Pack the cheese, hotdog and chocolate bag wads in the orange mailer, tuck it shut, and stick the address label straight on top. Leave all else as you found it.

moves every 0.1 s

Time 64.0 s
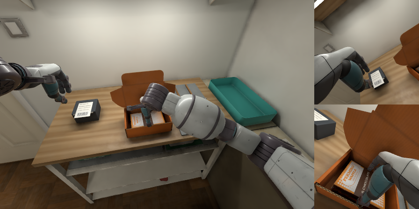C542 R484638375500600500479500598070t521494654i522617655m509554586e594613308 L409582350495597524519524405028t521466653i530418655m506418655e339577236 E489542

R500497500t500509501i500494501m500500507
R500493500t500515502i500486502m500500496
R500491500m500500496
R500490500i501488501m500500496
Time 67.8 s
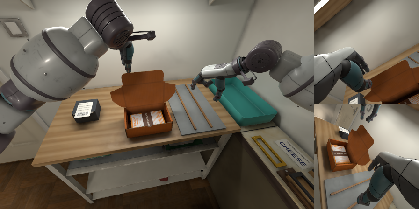C542 R552598376496598517420487558062t521501653i521615655m509554593e655570276 L468569385495597523520523405028t521466653i530418655m506418655e384576296 E489542

L534501523
L523501516
L511501508501500500500
hold
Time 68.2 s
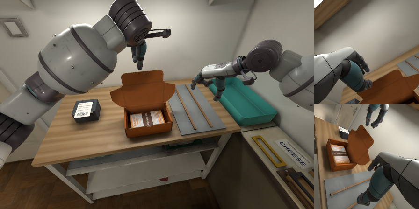C542 R552598376496598517420487559062t521501653i521615655m509554593e655570276 L476569391495597523520524405028t521466653i530418655m506418655e394574303 E489542

hold
hold
hold
Rt500498500i501502500m500500505
Rt500494500i504507500m499505525
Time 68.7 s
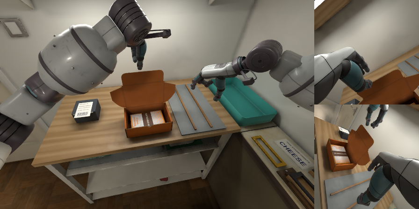C542 R552598376496598517420487559063t521501653i522615655m509554594e655570276 L476569391495597524520524405028t521466653i530418655m506418655e394575302 E489542

Rt500489499i506511500m497531551 L500500500
Rt500488499i507512500m497558553
Rm499568534
Rt500495499i503503499m500547511
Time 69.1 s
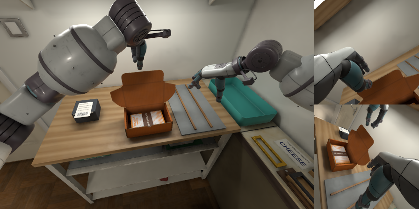C542 R552598376496598517420487559109t521488652i529628654m505607654e655570276 L476569391495597524520524405028t521466653i530418655m506418655e394575303 E489542

Rm500522501
Rm500508499
Ri500504499
hold
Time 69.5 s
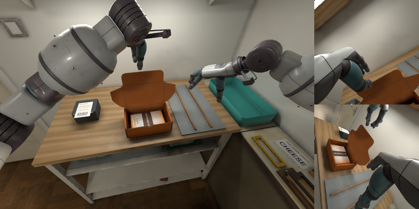C542 R552598376496598517420487559119t521486652i530626655m506630654e655570276 L476569391495597524520524405028t521466653i530418655m506418655e394575303 E489542

Rt500505501i500501499m500499500
Rt500509501i500495500m500495500 L500506500499500500500
Rt500511501i500492501m500492500 L501515501497500499500t500498500i500501500m500501500
Rt500511500i500491500m500490500 L501522501497500499500t500495500i500504500m500505500
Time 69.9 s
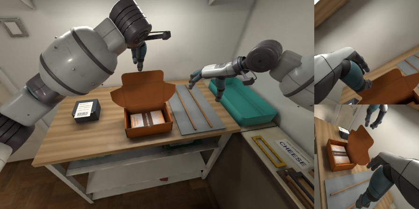C542 R552598376496598517420487559109t522495653i530623654m506625654e655570276 L477572391496597522520523405027t521466653i530418655m506418655e394576302 E489542

Rt500510500i500490500m500490500 L500523501498500500500t500494500i500505500
Rt500511500i500490500m500489500 L500521501499500500500t500495500i500505500m500506500
Rt500511500i500490500m500489500 L500519500t500495500i500505500m500506500e497508495
Rt500511500i500489500m500489500 L500513499499500500500t500495500i500505500m500506500e497504497
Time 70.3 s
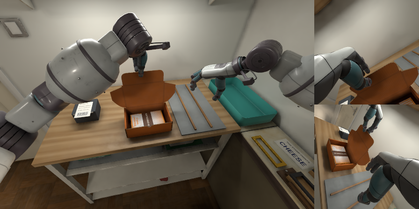C542 R552598376496598517420487559083t522508653i530610654m506612654e655570276 L477581391496598520520520404014t522459653i530424655m506425655e394581300 E489542

Rt500511500i500489500m500489500 L500505500t500495500i500506500m500506500
Rt500511500i500489500m500489500 Lt500495500i500506500m500506500
Rt500509500i500489500m500489500 Lt500495500i500506500m500506500
Rt500509500i500489500m500489500 Lt500495500i500506500m500505500
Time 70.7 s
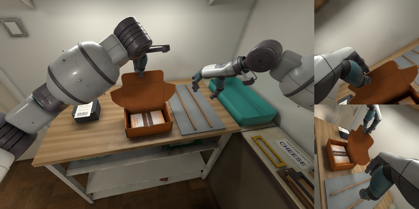C542 R552598376496598517420487559056t522521653i530596654m506598654e655570276 L477582391496598519520520404002t522454654i530431655m506432655e394581300 E489542

Rt500508500i500490500m500489500 Lt500499499i500502499m500501499
Rt500507500i500495500m500495500 Lt500493497i500504498m500502498
Rt500502500i500497500m500495500 Lt501488496i500506497m500504498
Rt500502500 Lt501485495i500508497m500505498
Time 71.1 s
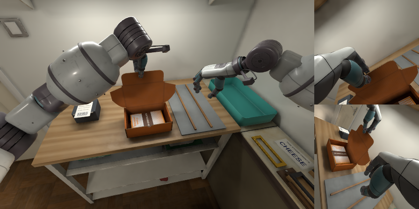C542 R552598376496598517420487559038t522529653i530587654m506588654e655570276 L477582391496598519520520404000t522452653i530433654m506433655e394581300 E489542

Ri500497500m500498500
Rt500499500i500500501 Li499509497
Rt500501500i500499500
Ri500501500
Rt500501500 L500499498504500500500
L500500496508500501500
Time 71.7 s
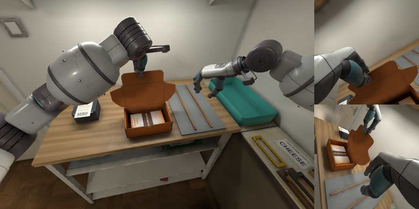C542 R552598376496598517420487559036t522530653i530586655m506586654e655570276 L477582391496598521520521404000t521452653i529433655m506433655e393581300 E489542

L501501494513500503500
L501501493517500504500
L502502493520500504500e487511487
L502503492520500504500e487511486
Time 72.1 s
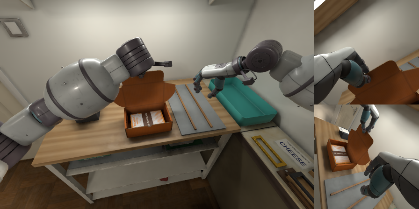C542 R552598376496598517420487559037t522530653i530587655m506586654e655570276 L477582389491590542518543412000t521452653i529433655m506433655e389585295 E489542

L502504491520500504500e489513486
L502505491520500504500m501506497e491515486
L501505491520500504500e491516486
L502506490520500504500e493516486
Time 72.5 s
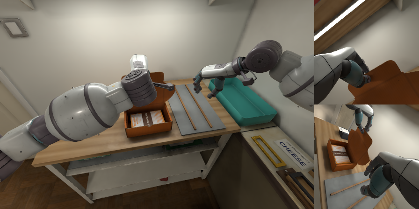C542 R552598376496598517420487559037t522530653i530587655m506586654e655570276 L477583387486574566515567428000t521452653i529432655m506432655e385591290 E489542

L502507490520500504500e494516486
L502508491520500504500e495516487
L502510491521500504500e497517487
L502512491521500504500e498517487
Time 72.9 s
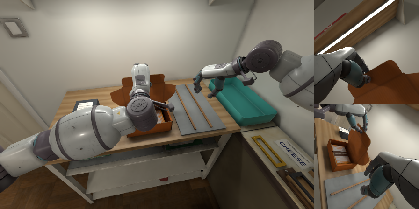C542 R552598376496598517420487559037t522530653i530587655m506586654e655570276 L478585383483552584511586450000t521451653i529430656m506431656e383598285 E489542

L502514492521500504500e499516488
L501516493520500505500t502488496m500508496e501516489
L501519494520499505500e503515491
L501522494520499504500t502489497i500514495m500509496e505515493
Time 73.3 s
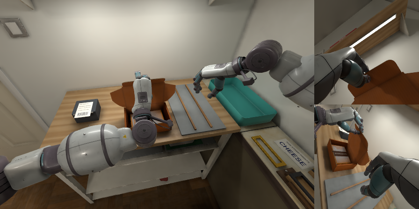C542 R552598376496598517420487559037t522530653i530587655m506586654e655570276 L479588379480524595505597476000t521451652i529430655m506431656e383604280 E489542

L501524496517500503500e506513494
L501525499513500503500e506511496
L500518501507500502500
Lt502488496i500510496
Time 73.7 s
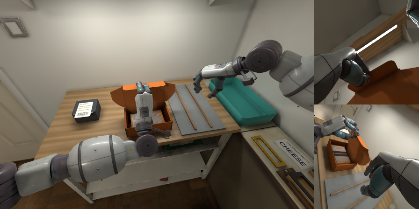C542 R552598376496598517420487559037t522530653i530587655m506586654e655570276 L480595377480504598501600496000t521451653i530433655m505433655e385608278 E489542

hold
R500500500
Lt502489496i499508497m501505497
L500500502496499499500t501495499i500504499m500502499
L500496502492499498500t500501500i500499500m499500500
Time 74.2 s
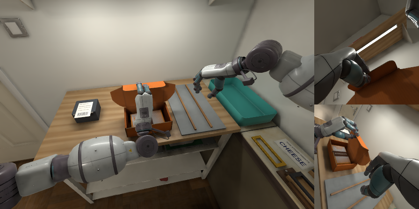C542 R552598376496598517420487559037t522530653i530587655m506586654e655570276 L480595377480506598501600494000t522452653i530433655m506433655e385608278 E489542

L499490502486500497500m499500500
L499486502482500496500t500501500m500499500e494491503
L499484502480500496500t500501500i500500499e496488506
L499483501480500496500t500502500i500499500m501498500e498487508
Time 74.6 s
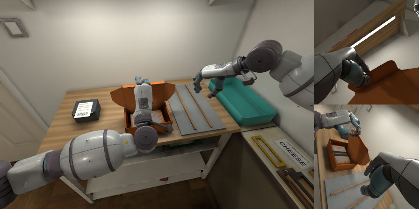C542 R552598376496598517420487559037t522530653i530587655m506586654e655570276 L479592378480525595506597475002t521453653i530431655m505431655e383605279 E489542

L499483501480500496500t500506500i500494500m501494500e499487509
L500482500481500496500t500509500i500490500m500491499e501486511
L498479496481500496500t500511500i500488499m500490499e501484511
L495478491480500496500t500511500i500489500m500490500e499483511
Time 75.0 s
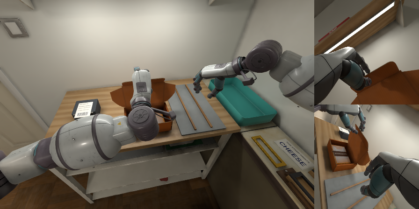C542 R552598376496598517420487559037t522530653i530587655m506586654e655570276 L479585377483555582511584447019t521462653i530422654m506422654e383599283 E489542

L490478487480501497500t500509500i500492500m500491500e495482508
L487480485481502498500e491482505
L483484487486506501500e479480495
L481491489491512505500e465478482
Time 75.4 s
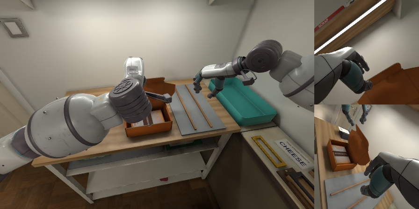C542 R552598376496598517420487559037t522530653i530587655m506586654e655570276 L475578371487573567512569428035t521470653i530414654m506414654e378592284 E489542

L477495492494516507500
L475496493494518507500
L474498493494519507500
L475497493495518507500
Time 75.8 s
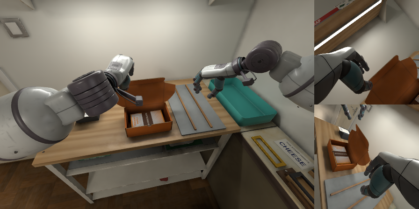C542 R552598376496598517420487559037t522530653i530587655m506586654e655570276 L466576368494578562488561422036t521470653i530414654m506413654e360582272 E489542

R499500501501497500500 L475498493495518507500
R497499503502494500500 L475498493494518507500e464465464
R494498505502489499500 L475497495494519507500
R492497508503485499500 L475498496494519507500
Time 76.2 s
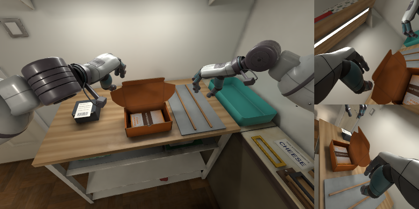C542 R551597377495598519415486551037t522530653i530587655m506586654e654572278 L455575364501583556459551425036t521470653i530414654m506413654e346568258 E489542

R491498509504482499500 L477500499495518507500
R491498509504482499500 L479501502496518507500
R491497509504482500500 L483502504498519507500
R491497509505482500500 L485502505500519506500
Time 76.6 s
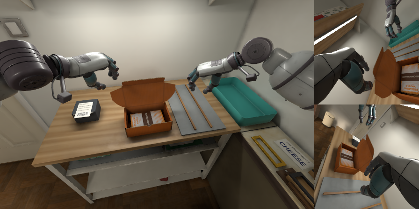C542 R546596381490597523405484527037t522530653i530587655m506586654e648576284 L447575363506586551435542437036t521470653i530414654m506413654e339558249 E489542

R491498509505481499500 L488503506501519506500
R490497509504481499500 L488504507501518506500
R490496510504482499500 L489504508501518506500
R491497510504482499500 L489505509501519506500
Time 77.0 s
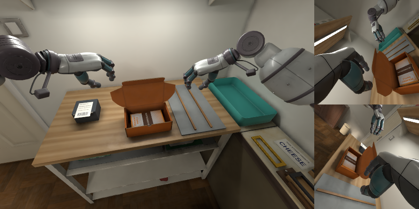C542 R542595385484595526401484499037t522530653i530587655m506586654e641581291 L443576366511586550417536457036t521470653i530414654m506413654e338553247 E489542

R491497510504482499500 L490504510501519506500
R491498509504482499500 L491505509501519506500
R491497509505482499500 L492504509501519506500
R491497509505482499500 L491504509502519507500
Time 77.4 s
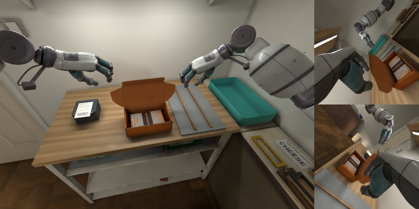C542 R538594389478594527405486472037t522530653i530587655m506586654e633583300 L439578369518586548406529483036t521470653i530414654m506413654e341556252 E489542

R491497510504482499500 L491504509502519507500
R491497510504482499500e478496522 L491505509501519507500e511502520
R490497510504482499500 L491505510501519507500e512500522
R491496509504482499500 L491503510502519507500e513499523
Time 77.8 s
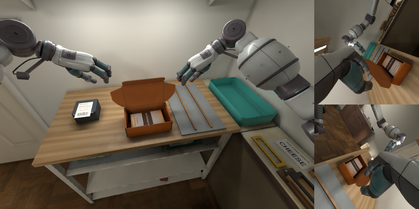C542 R534592393471592526416489447037t522530653i530587655m506586654e623582309 L436579373523587545403520510036t521470653i530414654m506413654e345557260 E489542

R491498509504482498500 L493505509501518507500
R491496510505482499500 L494505509501518507500
R490497510505482499500 L497507509501518507500
R491497510504482499500 L499509510502519507500
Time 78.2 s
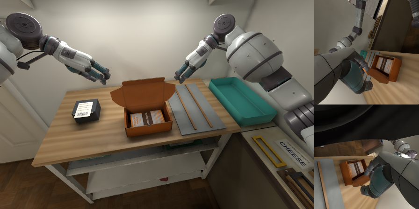C542 R530591397465591524433494426037t522530653i530587655m506586654e613580317 L433581376527588540408511537036t521470653i530414654m506413654e351558270 E489542

R491497509504483498500 L502511510502519508500
R491497509504484498500e481484516 L504512510501518508500e521494526
R493498507504487499500e489482512 L505510508501515507500e518493522
R496498504502492499500e495485507 L504506506501511505500e514495516
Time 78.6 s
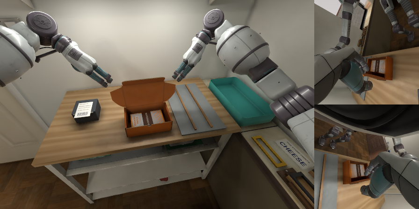C542 R526589400461590520452499412037t522530653i530587655m506586654e605574323 L435586379529589535420502560036t521470653i530414654m506413654e360556280 E489542

R498499501501496499500e498492503 L503504502500506503500
hold
hold
R500500500
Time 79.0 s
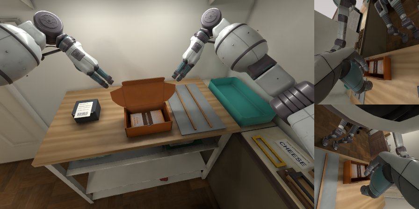C542 R526589400461590520455500411037t522530653i530587655m506586654e604572325 L435587380528590533423500564036t521470653i530414654m506413654e362556283 E489542

hold
R495507499500501500500 L505507501501499500500
R488515496501502501500 L512515502
R483522494501502501500 L517522503501498500500
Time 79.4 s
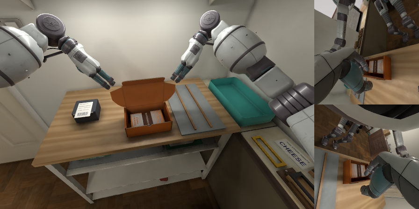C542 R523592400461590521454500411037t522530653i530587655m506586654e604574324 L437590381528590534423500563036t521470653i530414654m506413654e362558283 E489542

R482524494501503500500 L519523504501498500500
R482523494501504500500 L518522502501496500500e502508500
R484520494501505501500 L516519501501494500500
R488513494501509501500 L512512500501490500500
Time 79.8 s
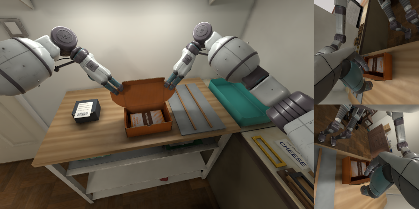C542 R516602398462589524449502414037t522530653i530587655m506586654e604581322 L444599382525589537419499559036t521470653i530414654m506413654e363562283 E489542

R491508494500514501500 L510507498501486499500
R494503495500518501500e519506487 L508503497501482499500
R495503494500519501500 L507502497501481499500
R495501494500520501500 L507501496500481499500e487496486
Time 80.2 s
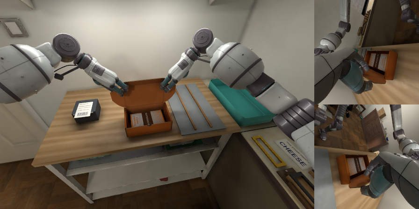C542 R513604396469589532431502428037t521529653i530587655m506586654e610584317 L448601382516589543408498538037t521471653i530414654m506413654e360563279 E489542

R496501494500520501500 L507501496500480499500
R495500493500519501500 L507500496500481499500t501499500m500501500
R494500492500519502500 L508501495501481499500t501497500
R493500492501519502500t501503500 L509500495501481499500
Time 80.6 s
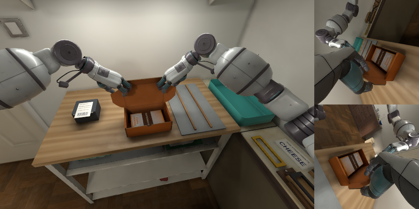C542 R512604393478589540413501450039t520527653i530587655m506586654e617586312 L450602380504589546401499511039t520474654i530414654m506414654e355561274 E489542

R492500491501519501500 L511500495501481499500t502495499
R491501490502519501500t501505500 L513500495502481499500t503494499e496491497
R489501490503519502500t501504500i500499500 L515501495503482499500t503495499e498492499
R489502490503516502500t501502500i500495500m500496501 L515501495503485499500t501498499i500503500m500504500e500496501
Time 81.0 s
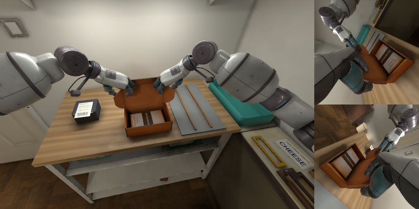C542 R509605390489588547403501476039t520527654i530587655m506586654e622587308 L454602378492588547401500484038t521473653i530414654m506415654e353558272 E489542

R488501490503512502500i500494500m500496500 L515501496503488500500t500498500i500504500e502500503
R491501493502507501500t501502499i500494500m500495500 L511500498503493500500t500499500i500504500m500505500e502501503
Ri500494500m500494500 Li500504500m500504500
Ri500494500 L501500500i500504500m500504500
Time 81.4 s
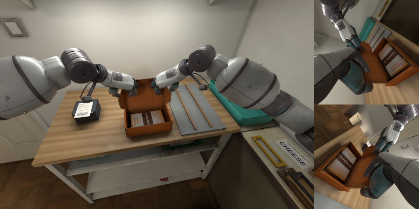C542 R506605387494586550401500488034t520525654i530579655m506581655e623588306 L458602377487586549404501472036t521475654i530418654m506420654e354558273 E489542

R499500500i500494500m500495500 Li500504500m500505500
Rt501503500i500494500m500494500 Li500504500m500505500
Ri500494500m500494500 Li500504500m500505500
Ri500494500m500494500 Li500505500m500505500
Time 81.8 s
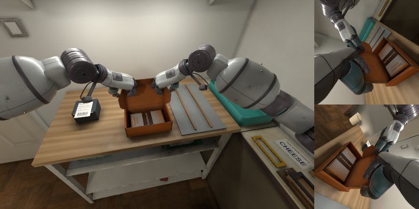C542 R506605387493586550401500488027t521525654i530572655m506573655e623588306 L458602377487586549404501473030t521476654i530423655m506426654e354558273 E489542

Ri500494500m500494500 Li500505500m500505500
Ri500494500m500494500 Li500505500m500505500
Rt501506499i500497499m500497499 Li500505500m500505500
Rt501513498i500495497 Li500505500m500505500
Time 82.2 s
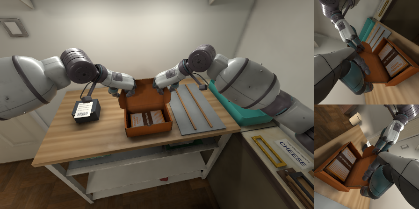C542 R506605387494586550401500488021t521525654i530565655m506567655e623588307 L458602377487586549404501473024t521475654i530429655m506432654e354558273 E489542

Rt502519496i500493496m500498497 Li500505500
Rt502522495i500491496m500497497 Lt500493500i500501500m500500499
Rt501517496m500497498 Lt501486498i499504498m500501499
Rt501512497i499495499m500497500 Lt502480496i499507496m500503498
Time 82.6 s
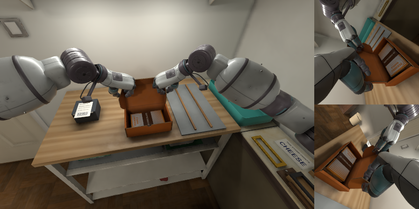C542 R506605387494586550401500488002t522539651i530558651m506564651e623588306 L458602377487586549404501473018t521472654i530434654m506435654e354557273 E489542

Lt502479495i499509496m500504498
Rt501512497i499494498m500497500
Rt501513497i500493498m500497500 Lt500488497i500505499m500504499
Rt501514497i500492498m500497500 Li500505499
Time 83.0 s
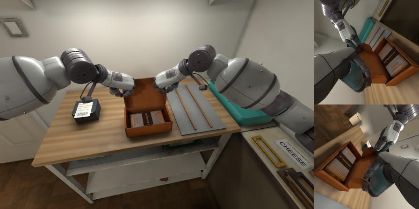C542 R506605387494586550401500488000t522539652i529558652m506561652e623588306 L458602377487586549404501473000t523459651i529440651m506439652e354558273 E489542

Rm500497500 Lt500489498i500506499m500504500
R499503496503501501500t501516496i500491496m500497499 L502502497502499501500t501487497i500507498m501504499
R498505490506502502500t501517495m500496499e510502490 L504504491506497501500i500508498m501505499
R499508484510502502500 L505508485510498502500t501485496m501505499
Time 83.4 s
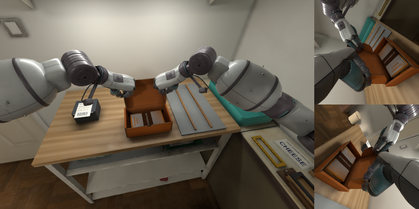C542 R505605386493584553401499489000t522539652i530557653m506558652e625589304 L459602376485584552404501471000t523460652i530442653m506441653e353559272 E489542

R501510482514501503500t502518495m500499500 L505510483514499503500i499508497m500504499
R502512481516500504500 L504512482517500503500t501484495
R503514481517500504500 L504514483518500503500
R502515482518500503500 L503515484518500503500
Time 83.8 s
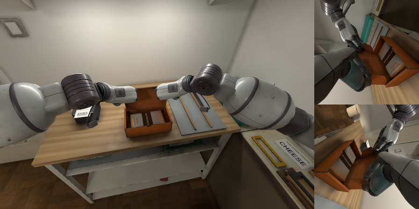C542 R506609380491570570401496491000t522539652i530557653m506558652e633592294 L461606369481570569405504470000t523461653i529442653m506442653e350568265 E489542

R502516483518499503500 L503516485518500504500e497532479
R502518484517499504500 L503517485518500504500
R503519486517500504500 L502517486518500504500
R503520487517500503500 L501518487517500504500
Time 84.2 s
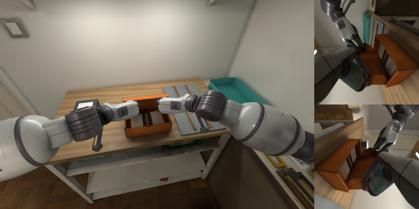C542 R507614374487551585401494489000t522539652i530557653m506558653e639600280 L462612363478550584404506472000t523460652i529442653m506442653e349582256 E489542

R503519489517500503500 L500518490517500504500
R503517491515500503500i499490496 L500515492515500503500
R503514494511500502500 L499511494512500502500
R503509497507500501500 L499506497
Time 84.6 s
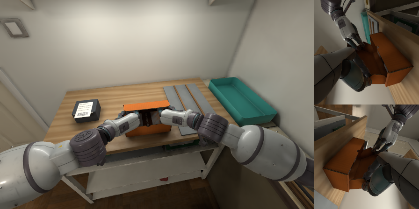C542 R508619370485532594401492487000t521539652i531557653m506559653e639611267 L462617360477532592404508473000t523460652i529442653m506442653e351595246 E489542

L500503499503500501500
hold
hold
Lt501486496i500507497
Rt504517495m501496498 Lt500493499i500503499m500501500
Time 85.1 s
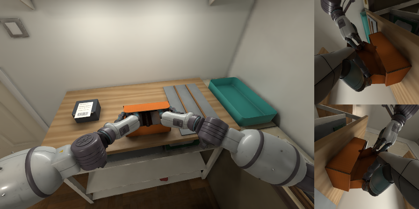C542 R509620370485529595401492487000t521539653i531556653m506560653e639612265 L462618360477529593404508474000t523460652i529442653m506441654e351597245 E489542

Lt500501500i500499500m500499500
hold
Li500499500
Lt500500499i500498500m500499500
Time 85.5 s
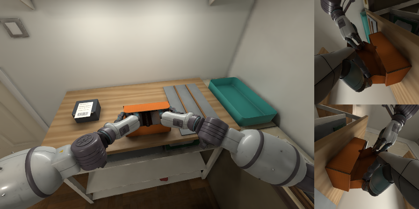C542 R509620370485529595401492487000t521539653i531556653m506560653e639612265 L462618360477529593404508473002t523463653i529441653m506440654e351597245 E489542

Lt500500499i500497500m500497500
Lt499504499i500492500m500493500
L500500500t499507500i500483502m500486501
Lt499511501i501480502m500483501
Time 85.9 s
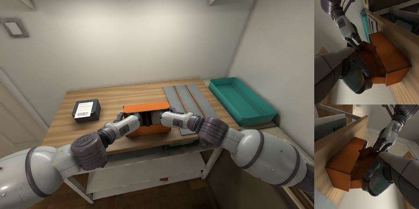C542 R509620370485529595401492487000t521539653i531556653m506560653e639612265 L462618360477529593404508473015t522469652i529433653m506433654e351597245 E489542

Rt505517495i498491496m500496499 Lt499513500i501482501m500486500
Lt499509500i501487500m500485500
Lt500503500
Lt500498500
